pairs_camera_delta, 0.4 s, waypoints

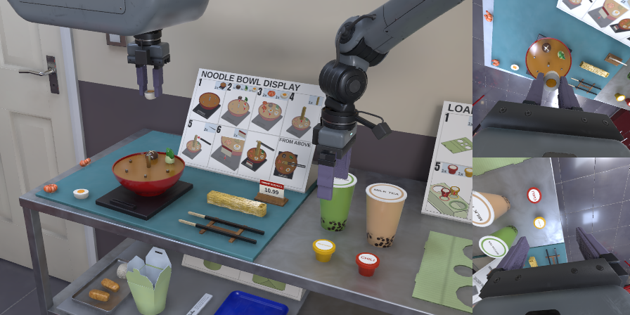R 194 50 1074, -1 91 40, -46 35 -82, 94. L -219 -172 1378, -1 91 41, 96 12 -25, 30. Base. Camera 1556, 1 -91 -40

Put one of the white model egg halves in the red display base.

R: position x=+0 y=+1 z=+0 rotation rx=+0.4 ry=+0.1 rz=-0.1 | L: position x=+36 y=+93 z=-11 rotation rx=-0.4 ry=+9.5 rz=+4.0 grip=-30 | base forward=+0 left=+0 turn_left=+0.0
